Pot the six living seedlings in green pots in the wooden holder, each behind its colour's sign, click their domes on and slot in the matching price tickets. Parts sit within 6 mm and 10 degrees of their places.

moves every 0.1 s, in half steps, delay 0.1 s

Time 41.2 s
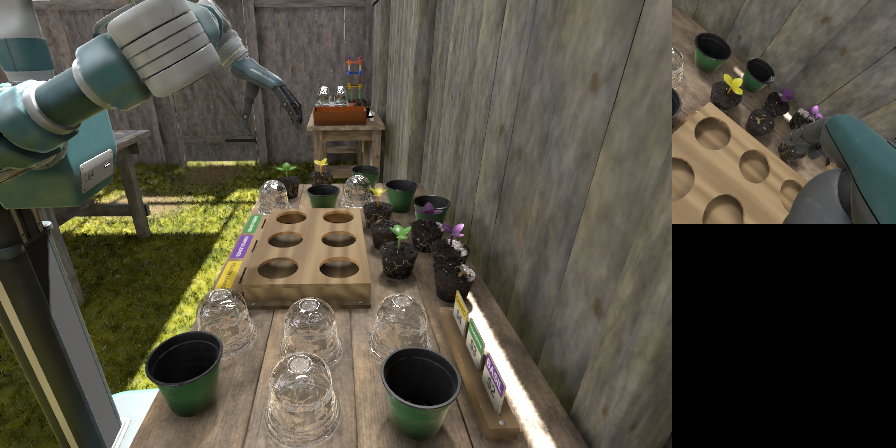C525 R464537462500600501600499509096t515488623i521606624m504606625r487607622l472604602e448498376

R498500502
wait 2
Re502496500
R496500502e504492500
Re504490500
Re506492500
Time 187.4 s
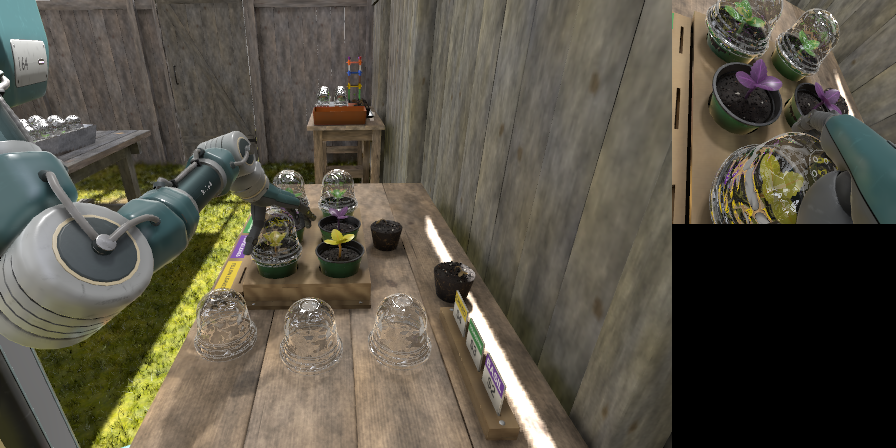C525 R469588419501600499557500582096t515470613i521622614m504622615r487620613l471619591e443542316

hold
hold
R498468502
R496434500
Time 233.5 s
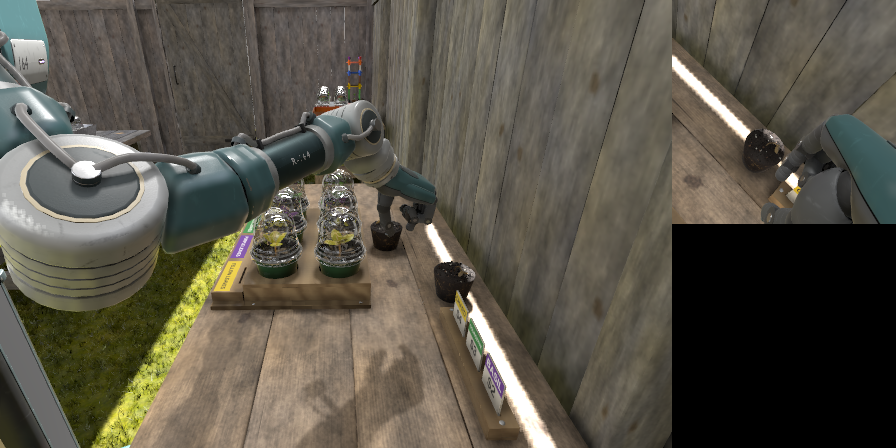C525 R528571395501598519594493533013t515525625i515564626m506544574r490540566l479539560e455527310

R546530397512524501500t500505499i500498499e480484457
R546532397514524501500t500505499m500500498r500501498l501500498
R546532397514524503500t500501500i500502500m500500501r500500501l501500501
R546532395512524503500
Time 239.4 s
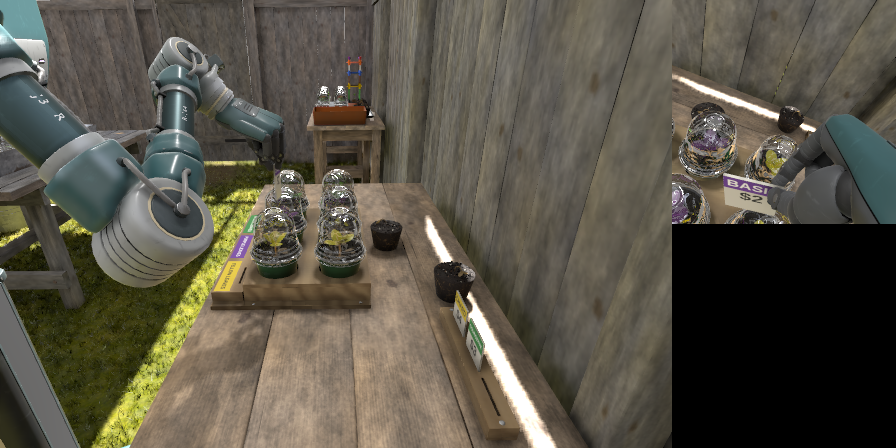C525 R468550426514596525598490486000t515540624i516554625m506545563r490543556l478542551e449545342

R439526561496500500500e386558584
R436546568496500498500e417532563
R439572565496500498500e440520537
R449590557e455514516
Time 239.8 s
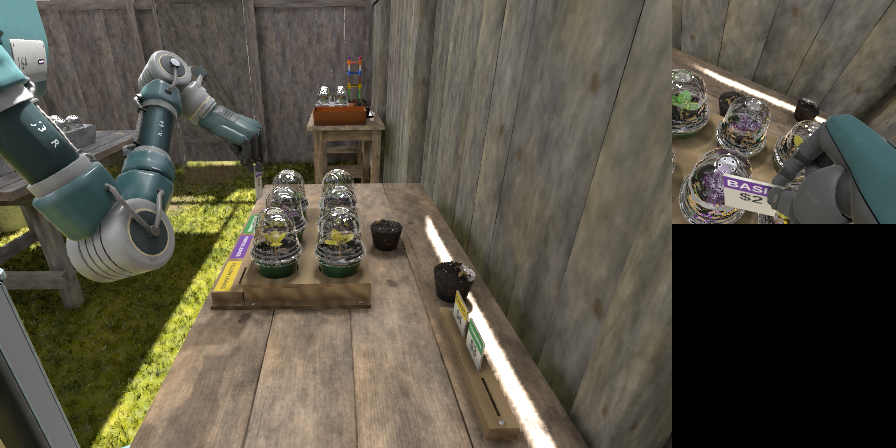C525 R456557439514597522599489487000t515540624i516554625m506545563r490543556l478542551e429557359

R462604538498500500500e462514496
R473610523e467512484
R487600513e477510479
R492586506500500500500e483508483
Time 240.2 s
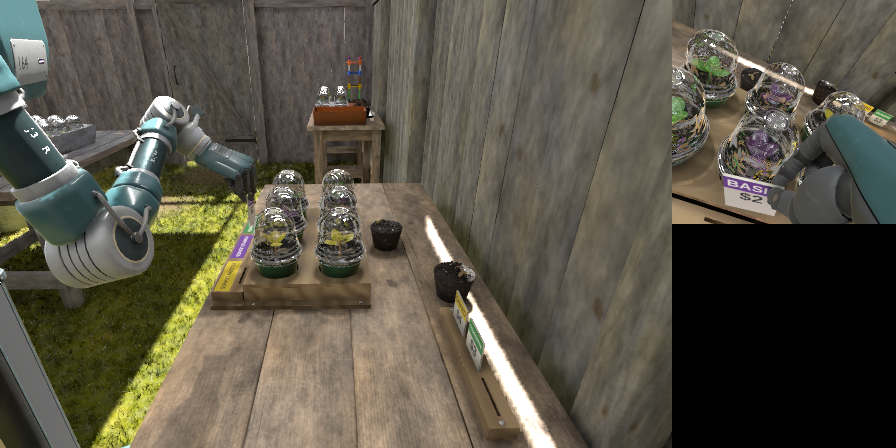C525 R449577446514597520598488487000t515540624i516554625m506545563r490543556l478542551e421559360

R496556502e489504489
hold
R498504500
hold
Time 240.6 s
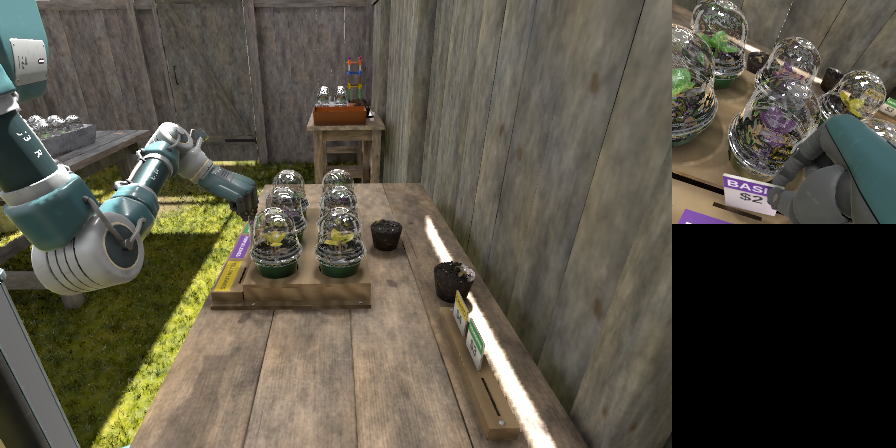C525 R449587446514597520598488487000t515540624i516554625m506545563r490543556l478542551e418560358

hold
hold
hold
R500500500
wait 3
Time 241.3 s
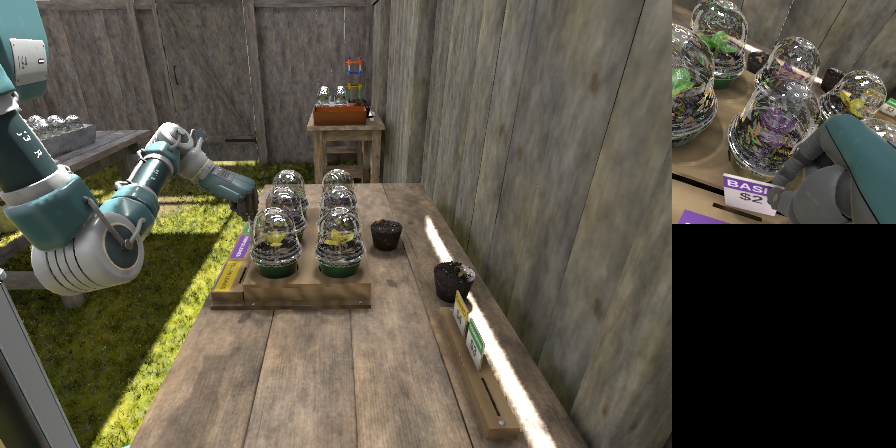C525 R449587446514597520598488487000t515540624i516554625m506545563r490543556l478542551e418560357

R496510502502502500500
R494518506
R496520506
R498516508
R500516508
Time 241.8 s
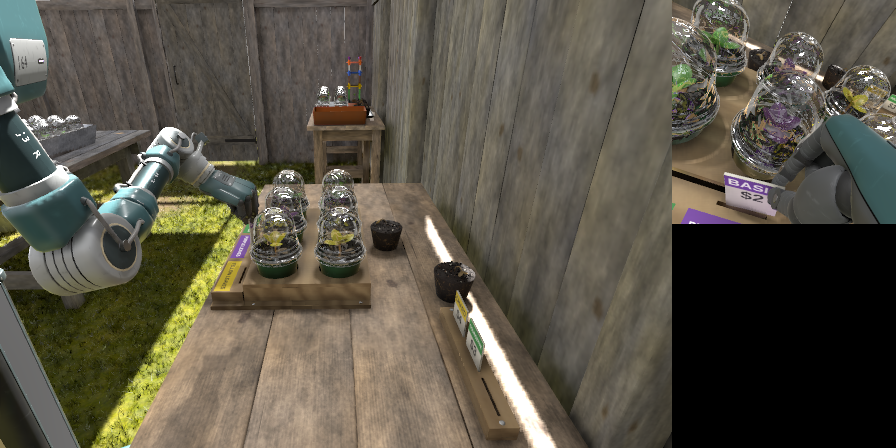C525 R449589447515597521598488486000t515540624i516554625m506545563r490543556l478542551e417561358

R499514510
R498514508
R496512508
hold
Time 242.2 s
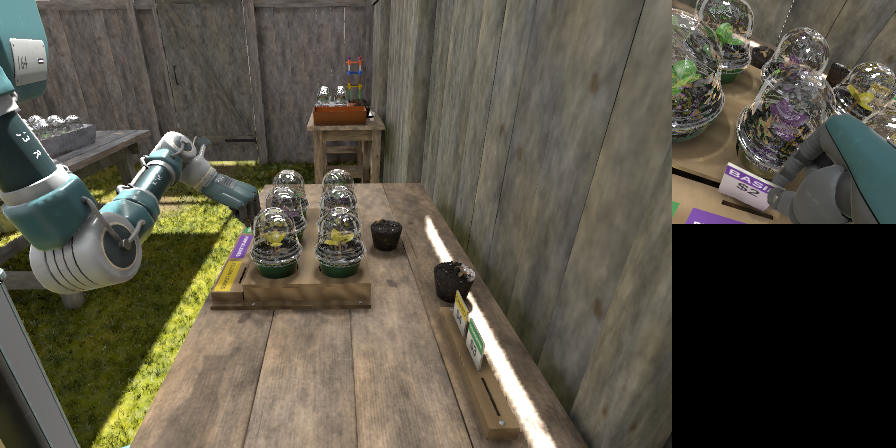C525 R449592448515597521598488486000t515540624i516554625m506545563r490543556l478542551e417561359

hold
hold
R498488502
R498472502
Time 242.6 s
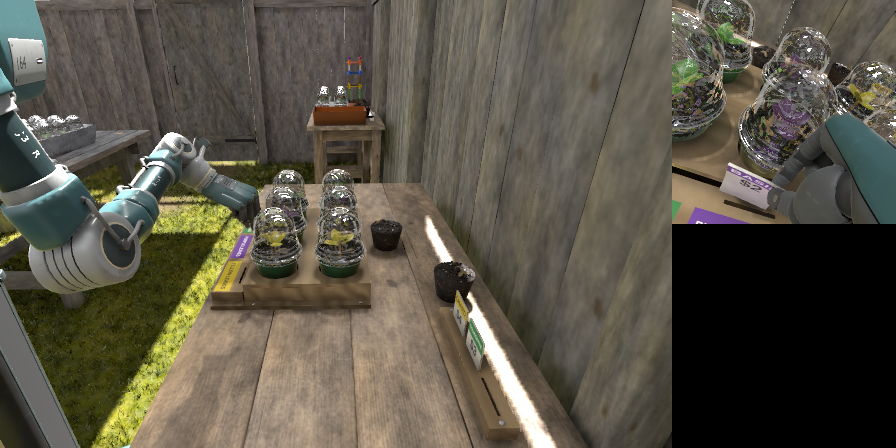C525 R449592449515597521598488486000t515540624i516553625m506545563r490543556l478542551e417561359

R498472502
R498486500
hold
hold
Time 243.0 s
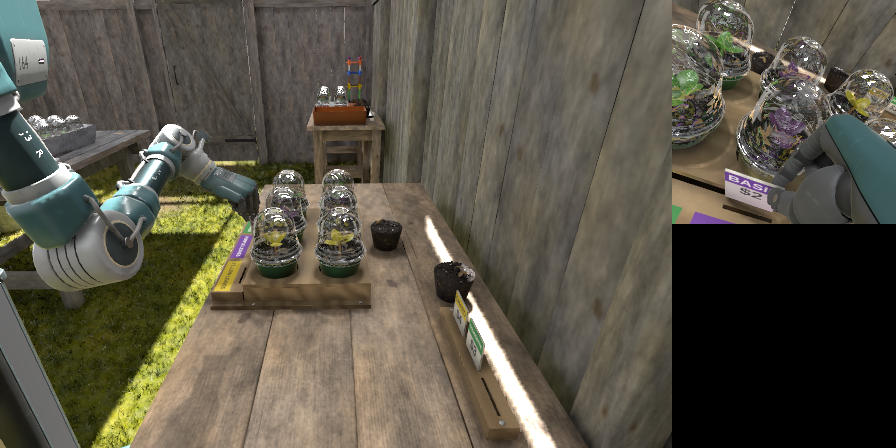C525 R449588449514597521598489486000t515540624i516553625m506545563r490543556l478542551e417561360

R498504496492494508500e514498497
R498510492487488515500
R502512494489490513500
R502512500
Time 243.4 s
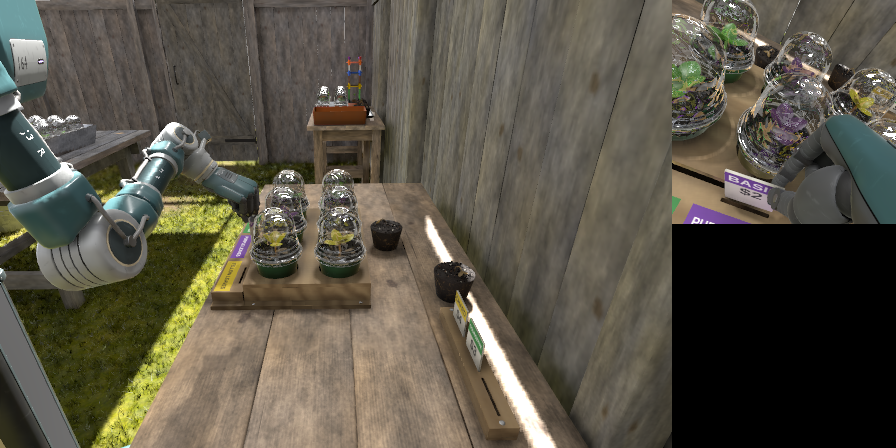C525 R449589448509598517599493490000t515540624i516553625m506545563r490543556l478542551e419560360

R500514506
R498516508t503509497
R496514508
R496510508
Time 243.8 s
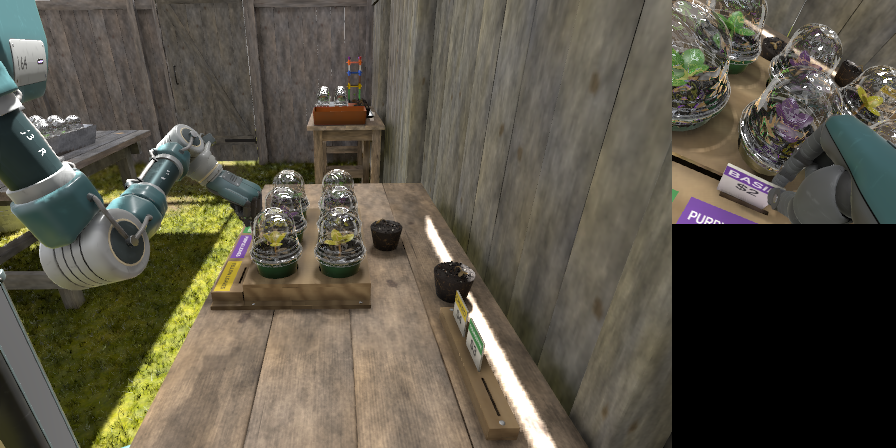C525 R449592448506599515600495492000t515540624i516553625m506545563r490543556l478542551e419560360

R496510504
hold
hold
hold
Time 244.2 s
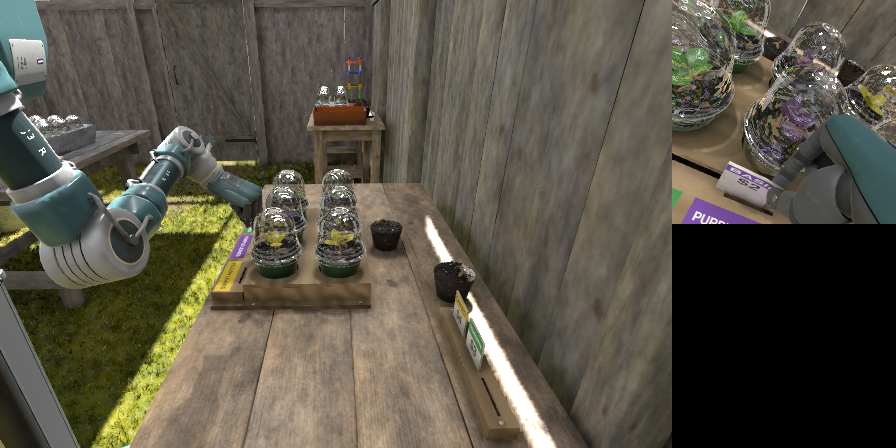C525 R449592449506599515600495492000t516540624i516553625m506545563r490543556l478542551e419560361

R496486502
R496470500
R498472502
hold
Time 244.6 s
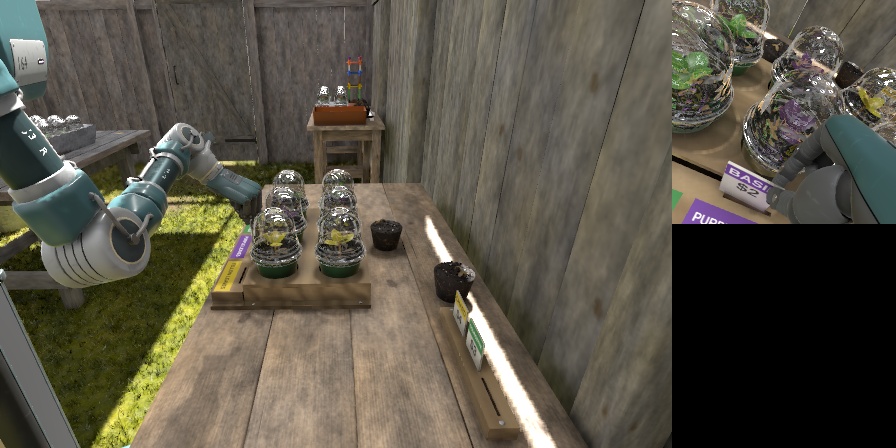C525 R449590449506599515600495492000t516540624i516553625m506545563r490543556l478542551e419560361

hold
hold
R496504494490490499500
R495508490484482497500
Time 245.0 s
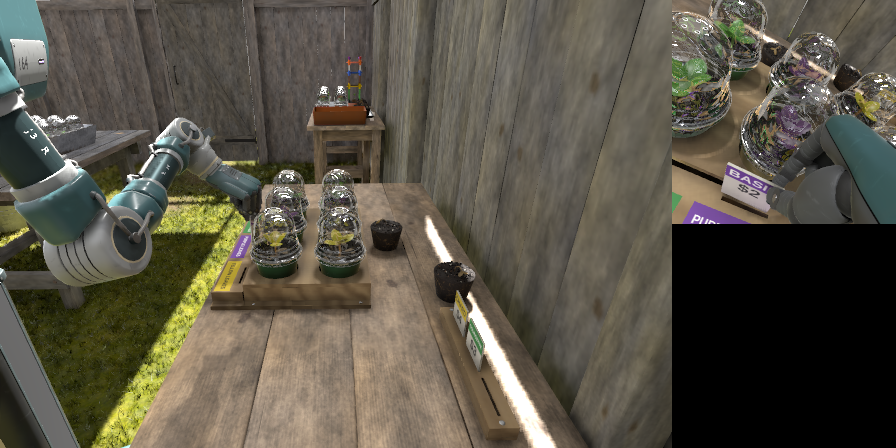C525 R449588449506599515600495492000t516540624i516553625m506545563r490543556l478542551e419560361

R498512492486486497500t500509497
R500512500494494498500
R500512504
R498516508
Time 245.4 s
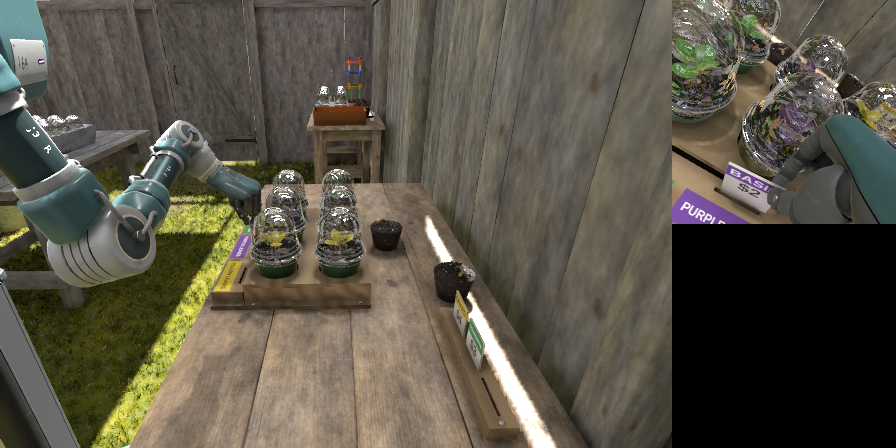C525 R449590447507600507600493501000t515540624i516554625m506545563r490543556l478542551e421559361

R498516508
R496514508e504498504
hold
hold
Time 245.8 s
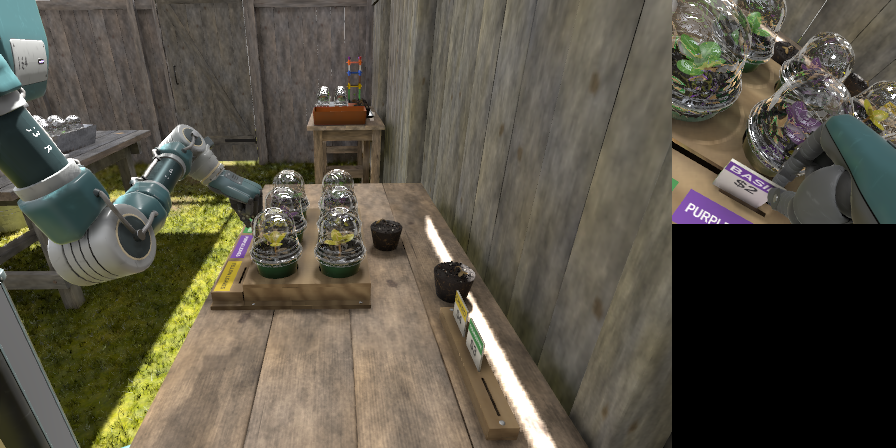C525 R450592449507599508600493501000t515540624i516554625m506545563r490543556l478542551e421559362

hold
R498486502
R498470502
R498472502
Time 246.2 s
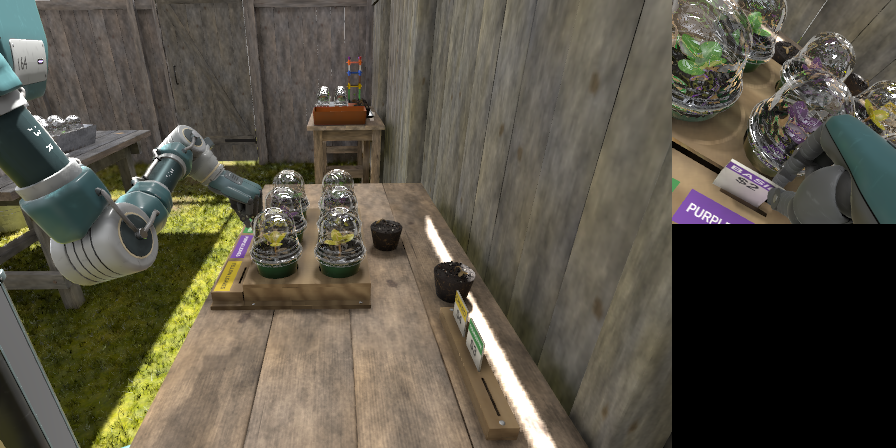C525 R449592449506600507600493501000t515540624i516554625m506545563r490543556l478542551e422559362

hold
hold
hold
R492504494496508500500
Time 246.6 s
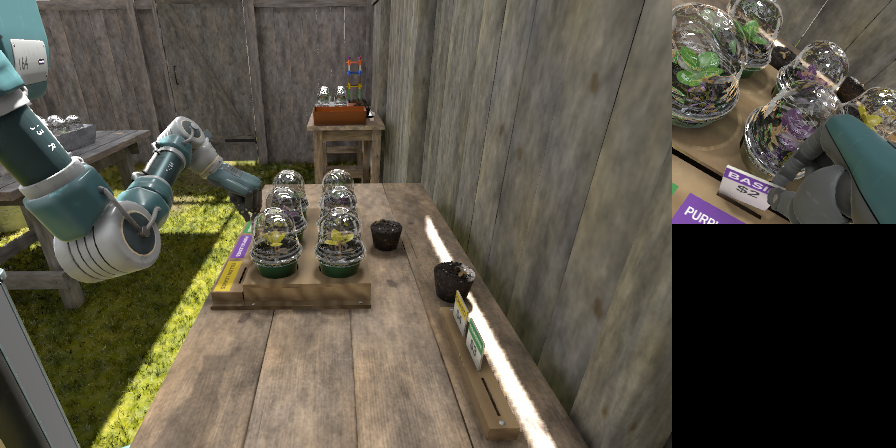C525 R449588449506600507600494501000t515540624i516554625m506545563r490543556l478542551e422559363

R487510491492516500500
R490512495492514500500e497498516
R498512502e511494509
R502512506e512494503
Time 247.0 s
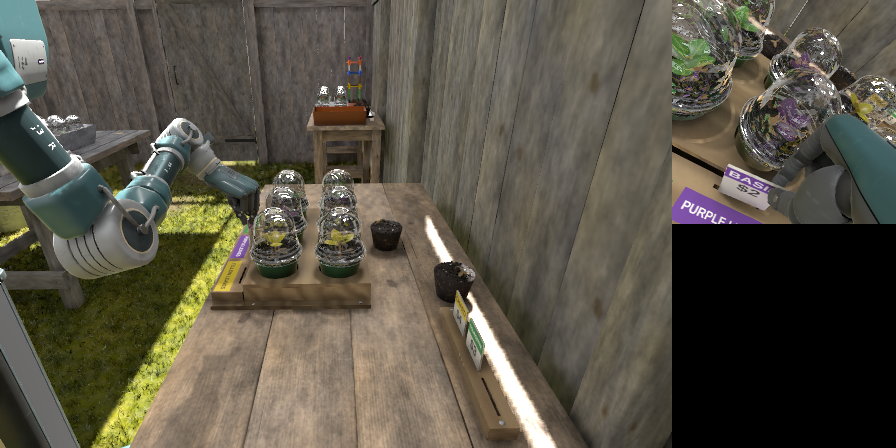C525 R448590448507600503600494494000t515540624i516554625m506545563r490543556l478542551e420559365

R500516506e504498502
R498514508e506498504
R496510508e510496503
R498506504e510496501
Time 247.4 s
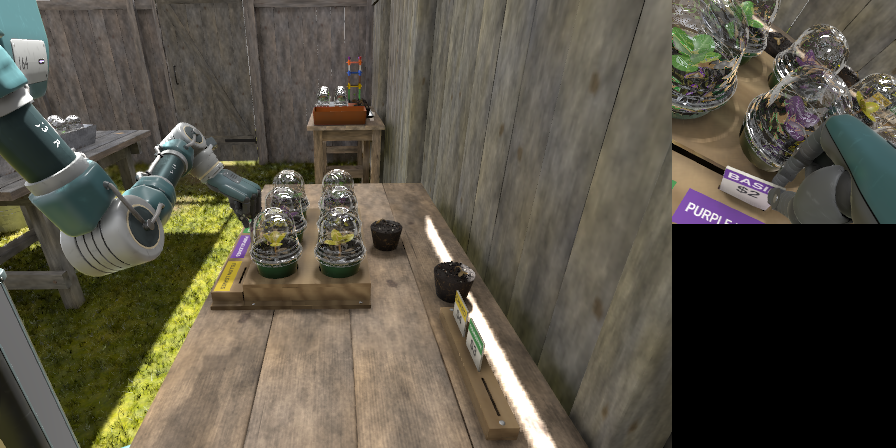C525 R449592449507600503600494494000t515540624i516554625m506545563r490543556l478542551e422558366

hold
Rt502509497
hold
hold
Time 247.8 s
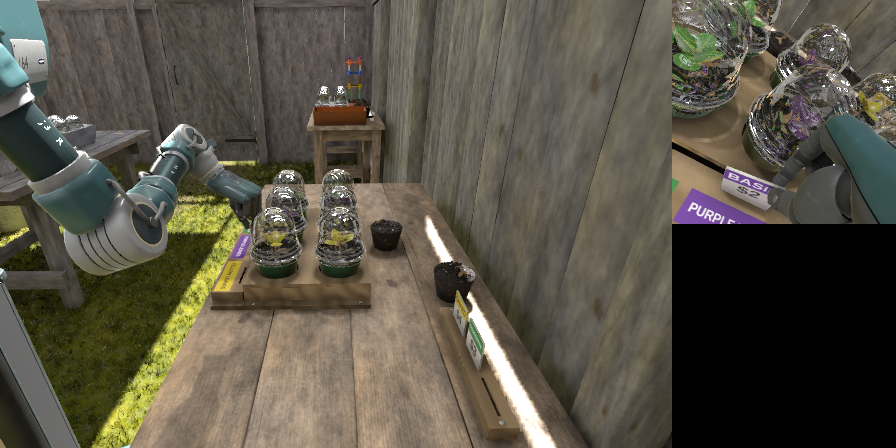C525 R449593449507600503600494494000t515540624i516554625m506545563r490543556l478542551e423557366

R500502494514500499500
R503506486526502501500
R503510478532500500500
R501510478530500500500
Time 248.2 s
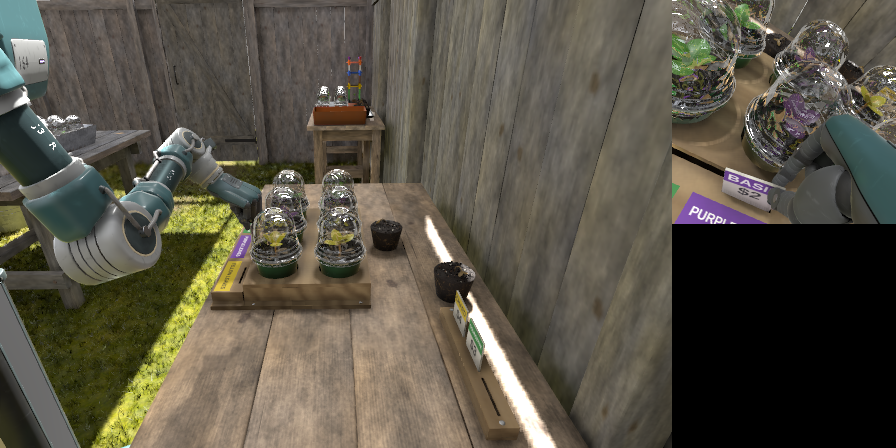C525 R449594448506599514600495493000t515540624i516554625m506545563r490543556l478542551e423559361

R497514482522498499500
R497516490512500499500
R498512496506500500500
R498504500
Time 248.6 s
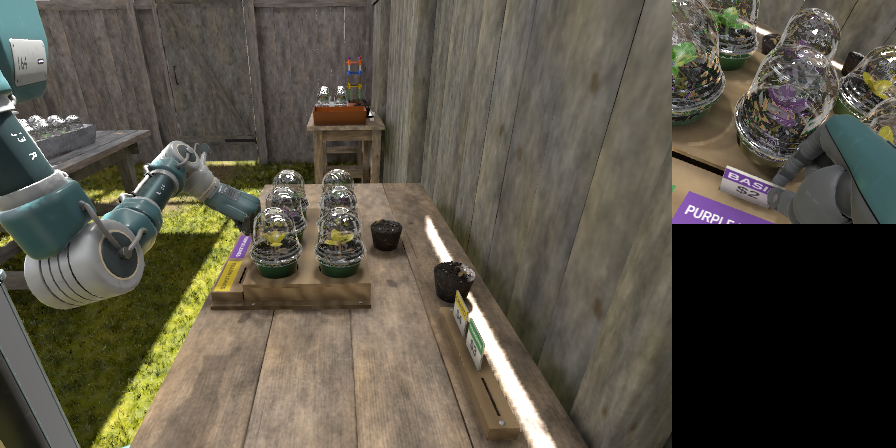C525 R449597445506596527600496493000t515540624i516554625m506545563r490543556l478542551e421560351

hold
hold
hold
R498508500498500498500t501505499i500496499
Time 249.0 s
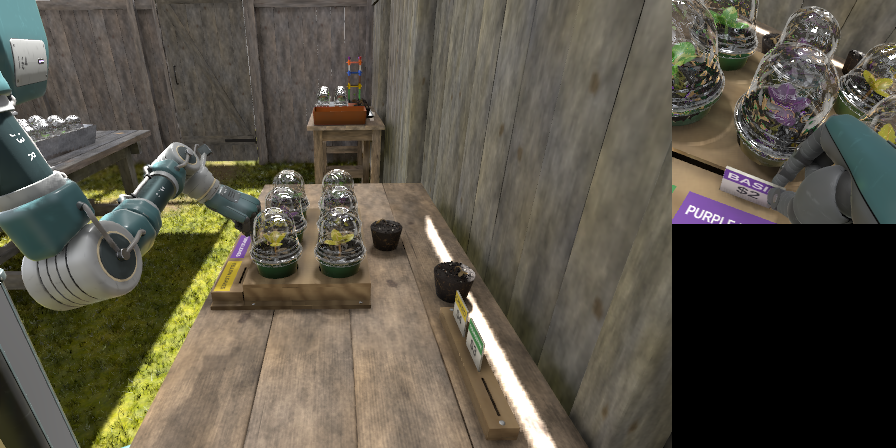C525 R449597445506596528600496493000t515540624i516554625m506545563r490543556l478542551e421560350

R498514500496502498500t501500500i500499500
R498512500496502498500t500499500i500501500
Rt500498500i500502500
Rt500498500i500503500
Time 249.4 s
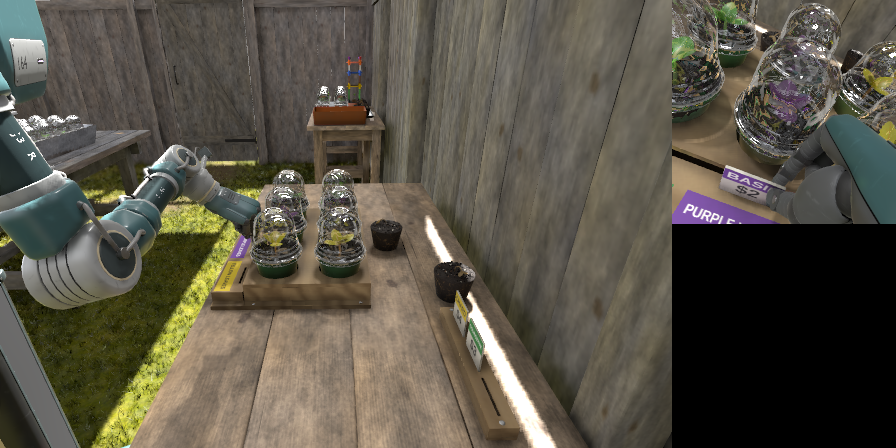C525 R449598445507596526600494492000t516539625i516555625m506545563r490543556l478542551e421560351

R498502502t500497500i500503500
Rt499495500i499504500m500499504r500498504l501498502
Rr500499504l500499502
Ri499503500m500499507r500498507l501498505
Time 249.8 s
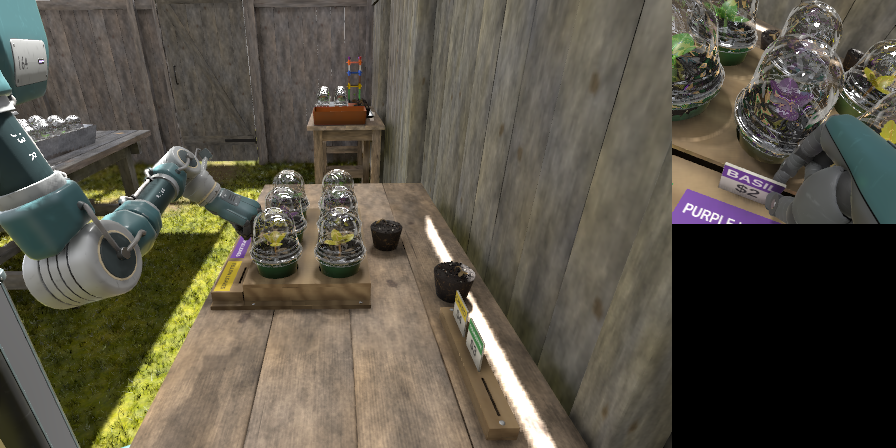C525 R449599445507596525600494492002t515535624i516559625m506544565r490542558l478541552e421560351

Rt500499500m500500505l500500504
Rm500501504r500500503l500499502
Rm500500502r500500502l500500502
R498480500t500497500i499504500m500500502r500500502e510496501
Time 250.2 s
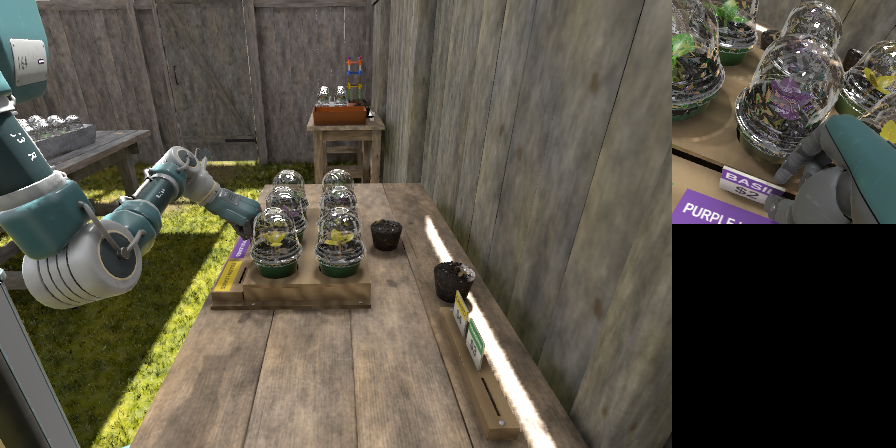C525 R449599445507596525600494492004t515533624i516560625m506544571r490541563l478540556e420560351

R498448500m500500502l501500502e516494505
R504414498m500500502r500500502e521494509
R508396492i500501500l501500501e523492511
R519390481l500500501e528490506
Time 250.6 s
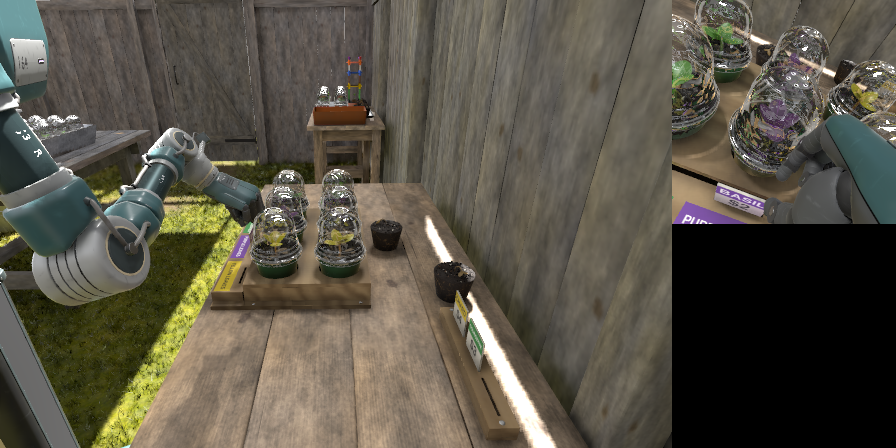C525 R450587445507596526600495492009t515530624i515564625m507544574r490541566l479539559e423560352

R532394470502500498500e536486498
R550410455e541484480
R563430440504500500500e542482460
R574452430e537482438
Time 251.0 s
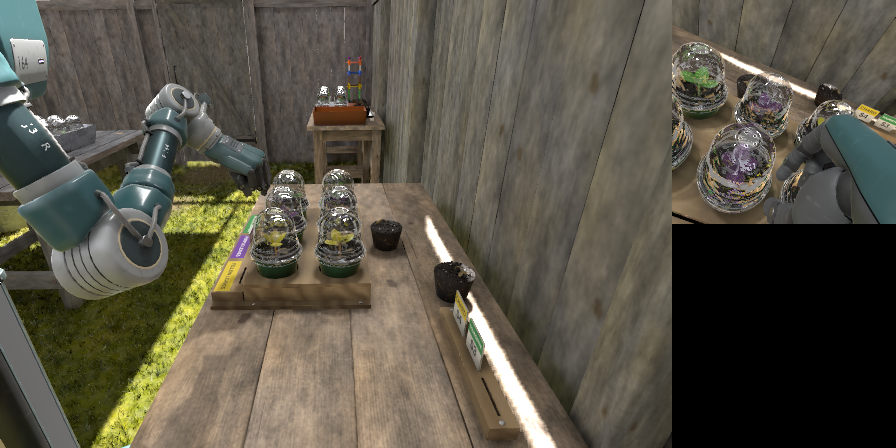C525 R456569439508596527599494491008t515530624i515564625m507544574r490541566l478539559e430557351

R582474423504502500500e530480424
R584492423504502498500e523478415
R584508423504502498500e517476409
R584514425504500500500e509472409
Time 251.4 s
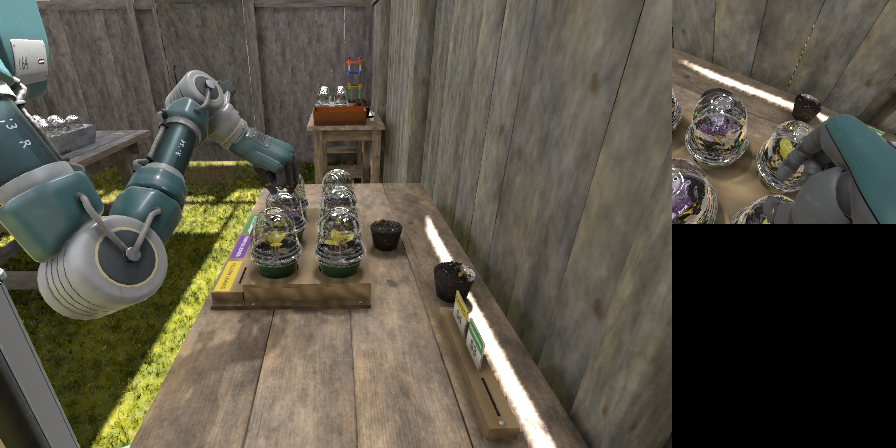C525 R475563422508595529599495491008t515530624i515564625m507544574r490541566l478539559e436553337

R584518425504502500500e505470414
R582520425504502500500e504468418
R582522423504502500500e502466424
R584520423504502500500e502464430
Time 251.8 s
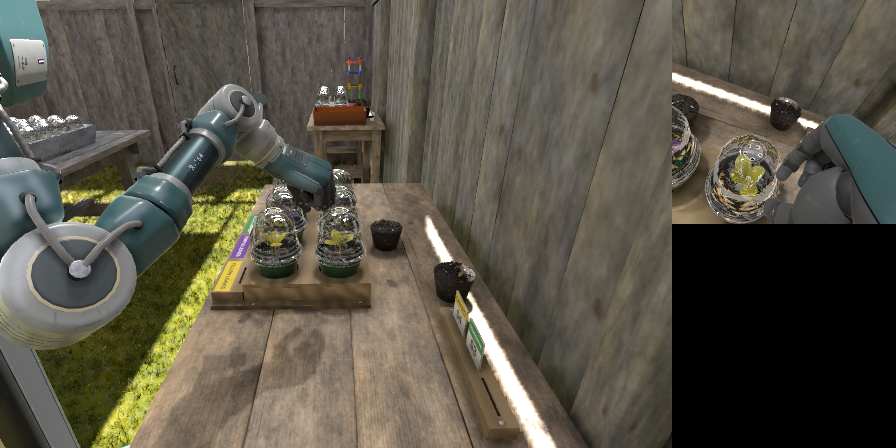C525 R492567407507594532599496490008t515530624i515564625m507544574r490541566l478539559e438547320

R584520425504502498500e503464438
R584518425506502498500
R584518425
R584518423504500500500
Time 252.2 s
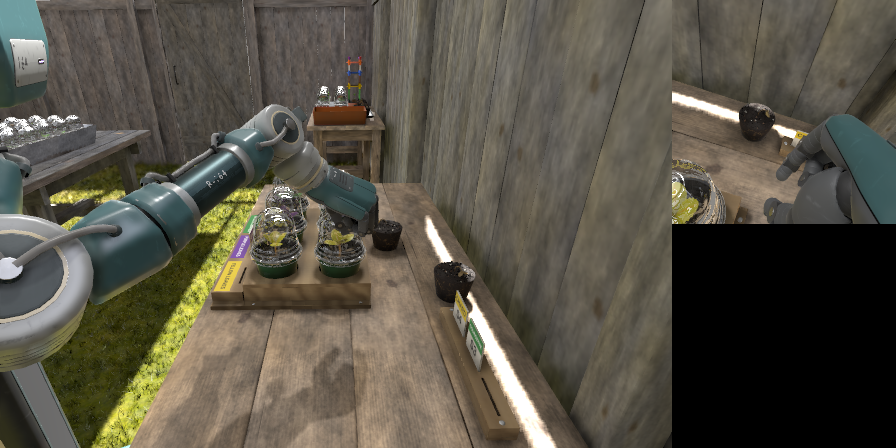C525 R510572392508593535599496489008t515530624i515564625m507544574r490541566l478539559e439540307

R584520425504502500500
R584520423504502498500
R584522425504502498500
R584524423504502498500
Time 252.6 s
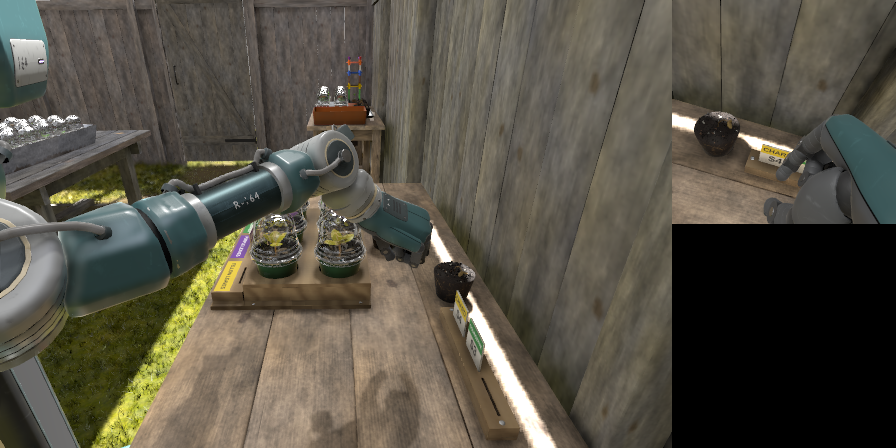C525 R527576376508592538599496488008t515530624i515564625m507544574r490541566l478539559e440534301

R584528425504502500500e526476499
R580534428504502500500e528478504
R576538432504502498500
R559546445
